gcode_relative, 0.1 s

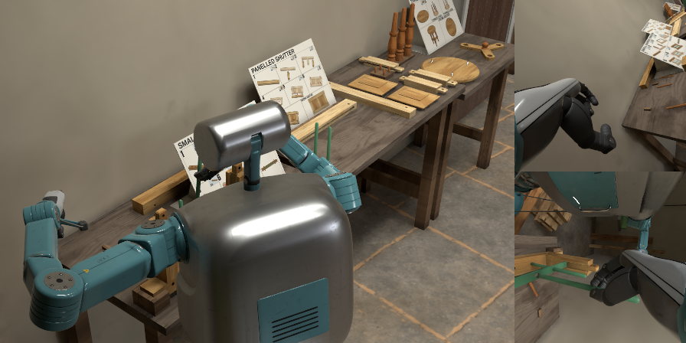R 421 -5 349, 48 54 -69, -75 67 0, 3, tips 15 36 124, 24 53 125, 6 56 126. L 362 402 352, 41 -11 -91, -87 23 -42, 28, tips 16 -17 107, 16 -77 107, 6 -44 74. Base. Camera -1162 591 1387, 77 -37 -52, -44 -90 0

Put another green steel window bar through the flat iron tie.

T1 G91 G1 X-0.4 Y-0.4 Z-2.2 A0.0 B0.0 C0.0 S0.0
